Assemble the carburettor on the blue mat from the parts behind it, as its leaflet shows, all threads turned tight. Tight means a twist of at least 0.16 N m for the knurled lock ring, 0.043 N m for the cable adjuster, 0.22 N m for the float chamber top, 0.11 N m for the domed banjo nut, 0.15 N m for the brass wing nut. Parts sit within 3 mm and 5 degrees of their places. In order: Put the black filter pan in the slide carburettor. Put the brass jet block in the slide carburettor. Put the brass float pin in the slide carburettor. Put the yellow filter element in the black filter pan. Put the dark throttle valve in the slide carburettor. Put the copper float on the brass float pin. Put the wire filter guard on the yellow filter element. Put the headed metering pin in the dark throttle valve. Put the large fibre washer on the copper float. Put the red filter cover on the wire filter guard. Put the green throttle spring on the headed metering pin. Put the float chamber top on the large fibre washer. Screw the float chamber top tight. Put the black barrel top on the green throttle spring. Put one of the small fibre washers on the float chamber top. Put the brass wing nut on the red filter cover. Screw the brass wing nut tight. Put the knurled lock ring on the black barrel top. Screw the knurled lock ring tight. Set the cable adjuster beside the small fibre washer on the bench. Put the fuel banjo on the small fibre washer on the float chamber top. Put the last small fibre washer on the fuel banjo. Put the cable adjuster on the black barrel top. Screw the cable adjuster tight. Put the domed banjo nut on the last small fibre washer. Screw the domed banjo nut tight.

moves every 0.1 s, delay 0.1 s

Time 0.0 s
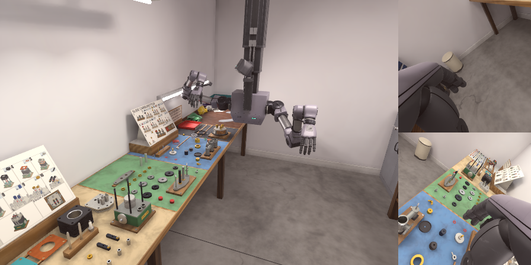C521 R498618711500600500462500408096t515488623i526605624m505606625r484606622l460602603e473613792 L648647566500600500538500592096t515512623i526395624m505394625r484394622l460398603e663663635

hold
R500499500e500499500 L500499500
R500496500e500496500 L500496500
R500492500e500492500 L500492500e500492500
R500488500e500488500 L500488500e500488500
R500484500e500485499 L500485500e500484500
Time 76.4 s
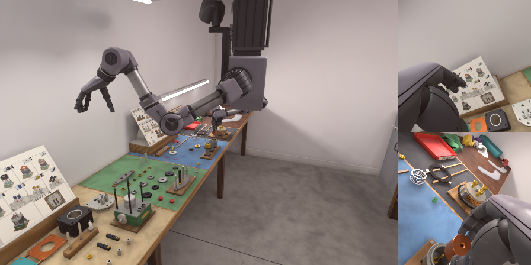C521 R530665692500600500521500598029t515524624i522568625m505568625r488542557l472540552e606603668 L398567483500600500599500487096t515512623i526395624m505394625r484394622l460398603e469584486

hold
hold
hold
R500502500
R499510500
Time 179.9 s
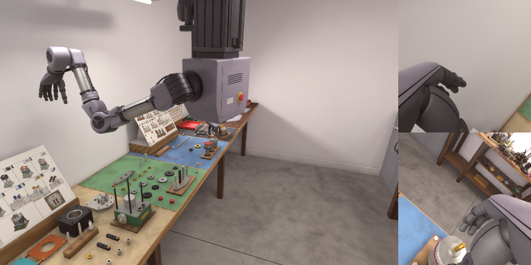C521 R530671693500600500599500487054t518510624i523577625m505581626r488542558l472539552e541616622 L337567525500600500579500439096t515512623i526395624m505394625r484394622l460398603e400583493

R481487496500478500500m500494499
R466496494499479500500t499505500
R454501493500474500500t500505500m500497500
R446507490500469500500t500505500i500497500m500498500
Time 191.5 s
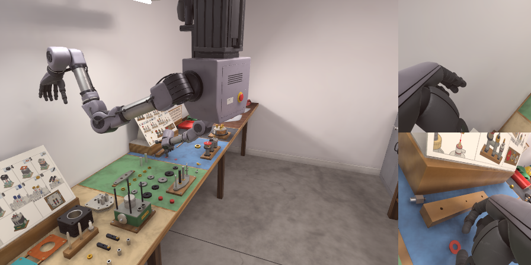C521 R440703656500600500487500599013t516527608i523567610m505543574r489540567l473537560e503620587 L337567525500600500579500439096t515512623i526395624m505394625r484394622l460398603e400583493

R500510500
R500505500
hold
hold
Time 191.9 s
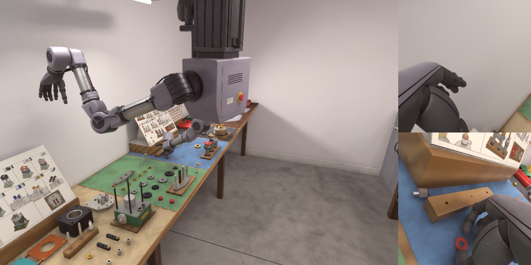C521 R440705656500600500487500599013t516527608i523566610m505543574r489540567l473537560e501619588 L337567525500600500579500439096t515512623i526395624m505394625r484394622l460398603e400583493

Rt500502500i500498500
Rt500505500i500495500
hold
Ri500495500
Ri500495500
Rt500501500i500495500
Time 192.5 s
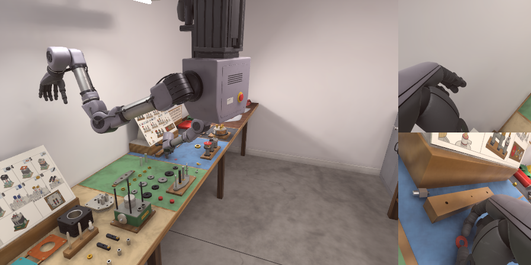C521 R440705656500600500487500599006t516531609i522561610m505543574r489540567l473537560e501619588 L337567526500600500579500439096t515512623i526395624m505394625r484394622l460398603e400583493

Rt500499499i500499499m500500499r500500499l500500499
Rt500502498i500498498m500500497r500500497l500500498
Rl500500497
Rt501505499i500496499m500500497r500500497
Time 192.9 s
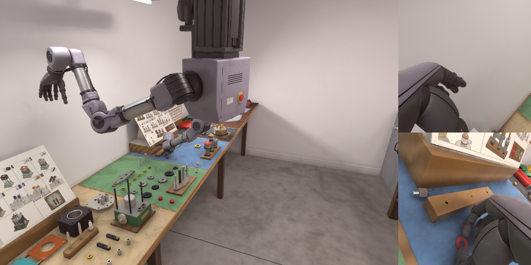C521 R440705656500600500487500599007t515530608i522560609m505543572r489540564l473537558e502619588 L337567525500600500579500439096t515512623i526395624m505394625r484394622l460398603e400584493

Rm500500497r500500497l500500498
Rt501504499m500500497r500500497l500500498
Rm500500497r500500497
R500499500
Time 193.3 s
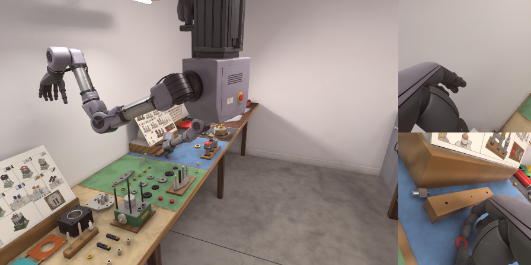C521 R440705656500600500487500599007t516530608i522560610m505543568r489540561l473537555e502619588 L337567525500600500579500439096t515512623i526395624m505394625r484394622l460398603e400583493

R501491501500501499500m500501498r500501498l500501499
R504480503500503500500
R514469507500507500500
R528463511500511500500
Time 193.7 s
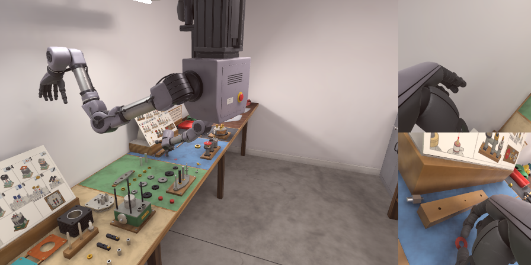C521 R443697657500600500492500600007t516530608i522560610m505544566r488541559l473538554e505622585 L337567525500600500579500439096t515512623i526395624m505394625r484394622l460398603e400583493

R542465516500515500500
R553467521499518499500
R559473524499519499500
R560477526500520499500
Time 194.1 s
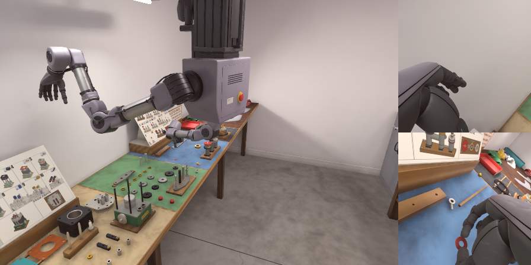C521 R463683665499600499516501599007t516530608i522560610m505544566r488541559l473538554e518628584 L337567526500600500579500439096t515512623i526395624m505394625r484394622l460398603e400583493

R562482526500520499500
R562484526500520499500
R564486526500521499500
R563488527500521499500
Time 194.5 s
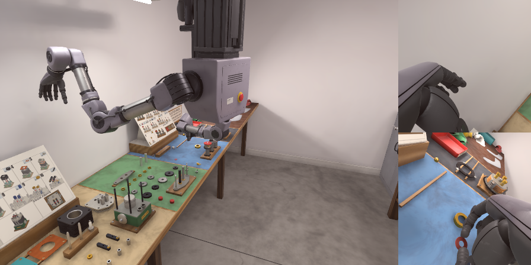C521 R490676675499600500544501590007t516530608i522560610m505544566r488541559l473538554e534630592 L337567525500600500579500439096t515512623i526395624m505394625r484394622l460398603e400583493

R563490527500520499500
R564492527500520499500
R561494525500519499500
R559496524500519499500
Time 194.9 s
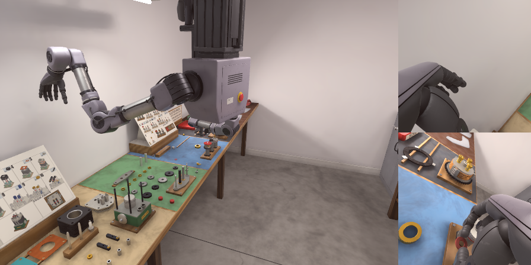C521 R517673686500600500568500573007t516530608i522560610m505544566r488541559l473538554e552626604 L337567525500600500579500439096t515512623i526395624m505394625r484394622l460398603e400583493

R547499519500515500500
R530502513500510500500
R515502506
R505501502
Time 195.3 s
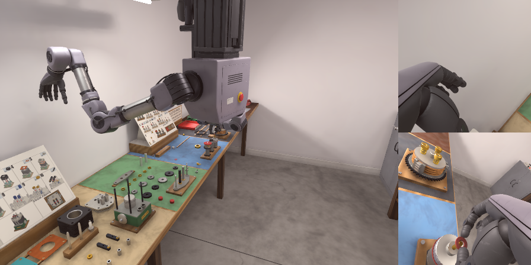C521 R531673692500600500579500561007t516530608i522560610m505544566r488541559l473538554e561622610 L337567526500600500579500439096t515512623i526395624m505394625r484394622l460398603e400583493

hold
hold
R499503499
R499507499
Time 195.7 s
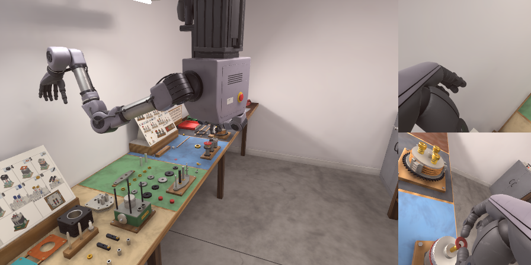C521 R532674692500600500579500561007t516530608i522560610m505544566r488541559l473538554e561622610 L337567525500600500579500439096t515512623i526395624m505394625r484394622l460398603e400583493

R499512499
R500513500
R500513500
R500511500
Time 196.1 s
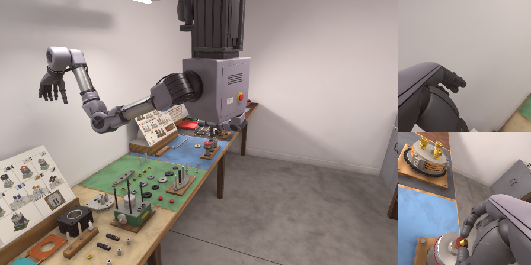C521 R532679692500600500579500561007t516530608i522560610m505544566r488541559l473538554e559623609 L337567525500600500579500439096t515512623i526395624m505394625r484394622l460398603e400584493

R500506500
hold
R500500500
hold
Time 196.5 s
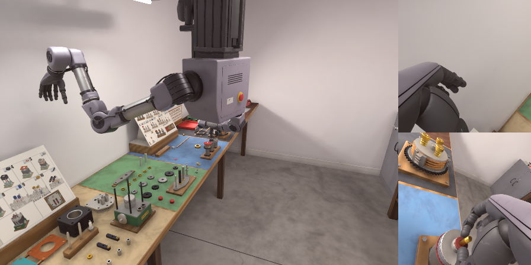C521 R532680692500600500579500561007t516530608i522560610m505544566r488541559l473538554e558623609 L337567525500600500579500439096t515512623i526395624m505394625r484394622l460398603e400583493

Rt500503499i500497498
Rt500501500i500499500
Rt500499500i500501500
hold
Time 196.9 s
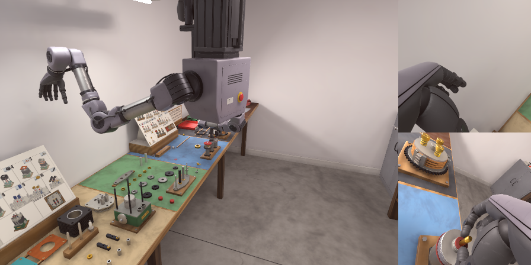C521 R531681692500600500579500561007t516530609i522559610m505544566r488541559l473538554e558623609 L337567525500600500579500439096t515512623i526395624m505394625r484394622l460398603e400583493

Rt500498500i500503500m500500501r500500501l500500501
Rt500496500i501506500m500499504r500499504l500499503
Rt500498500m500499505r500499505l500499504
Ri500503500m500499505r500499505
